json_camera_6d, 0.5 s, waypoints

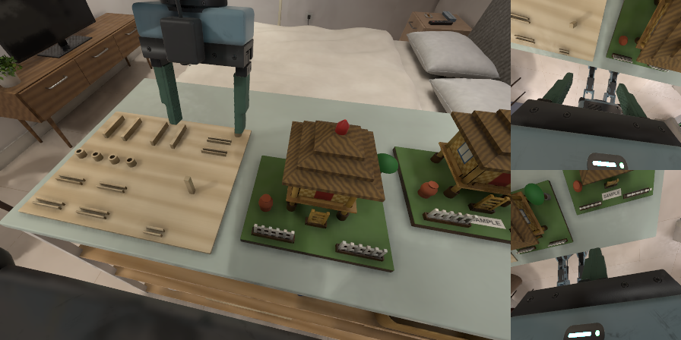R 399 0 228, -1 63 78, 98 16 -13, 0. L -65 -69 295, -4 77 63, 98 16 -13, 80. Base. Head 11 51. Camera 458, 0 -63 -78
{"right": {"position": [0.399, 0.000, 0.228], "rotation": [0.208, -0.758, 0.618, 0.978, 0.164, -0.127], "gripper": 0.000}, "left": {"position": [-0.065, -0.069, 0.295], "rotation": [0.198, -0.614, 0.764, 0.979, 0.158, -0.126], "gripper": 0.080}, "base": [0.000, 0.000, 0.000], "head": [0.201, 0.892]}

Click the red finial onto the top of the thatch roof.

{"right": {"position": [0.400, -0.001, 0.228], "rotation": [0.208, -0.758, 0.618, 0.978, 0.164, -0.128], "gripper": 0.000}, "left": {"position": [-0.071, -0.068, 0.295], "rotation": [0.198, -0.611, 0.766, 0.979, 0.161, -0.124], "gripper": 0.080}, "base": [0.000, 0.000, 0.000], "head": [0.200, 0.892]}
